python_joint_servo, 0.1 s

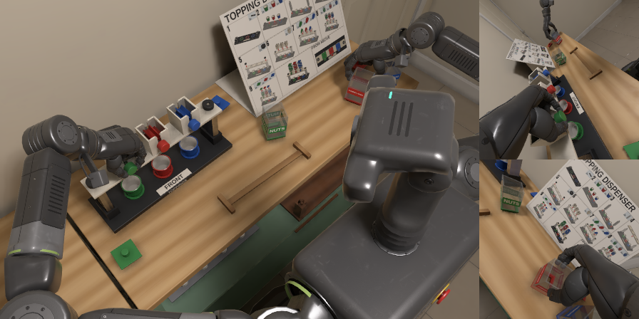R joints 129 99 -117 108 95 -61 -12, 406 -469 82, 0 0 -100, 94 35 0, 49, tips 15 14 124, 24 78 125, 6 78 125, -10 41 57, -21 41 52. L joints 112 51 -96 87 127 -72 -56, 510 203 165, 6 0 -100, -5 100 0, 9, tips 15 -29 124, 16 -62 125, 7 -45 62, -10 -43 56, -22 -42 51. Torso joints 229. Base. Camera -15 331 905, 43 -36 -83, -65 -76 -1
right.servo_j([2.254, 1.735, -2.035, 1.883, 1.651, -1.071, -0.217])
right.gripper.move(0.049)
right.move_thumb(0.015, 0.014, 0.124)
right.move_index(0.024, 0.078, 0.125)
right.move_middle(0.006, 0.078, 0.125)
right.move_ring(-0.010, 0.041, 0.057)
right.move_little(-0.021, 0.041, 0.052)
left.servo_j([1.949, 0.896, -1.684, 1.513, 2.225, -1.249, -0.976])
left.gripper.move(0.009)
left.move_thumb(0.015, -0.029, 0.124)
left.move_index(0.016, -0.062, 0.125)
left.move_middle(0.007, -0.045, 0.062)
left.move_ring(-0.010, -0.043, 0.056)
left.move_little(-0.022, -0.042, 0.051)
torso.move(0.229)
base.move(0.000, 0.000, 0.000)

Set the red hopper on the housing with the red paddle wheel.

right.servo_j([2.258, 1.731, -2.024, 1.883, 1.653, -1.084, -0.211])
right.gripper.move(0.034)
right.move_thumb(0.016, 0.035, 0.120)
right.move_index(0.023, 0.067, 0.124)
right.move_middle(0.006, 0.067, 0.123)
right.move_ring(-0.010, 0.041, 0.056)
left.servo_j([1.946, 0.896, -1.684, 1.512, 2.223, -1.248, -0.978])
left.gripper.move(0.000)
left.move_thumb(0.017, -0.047, 0.119)
left.move_index(0.018, -0.044, 0.119)
left.move_middle(0.007, -0.044, 0.063)
left.move_little(-0.021, -0.041, 0.051)
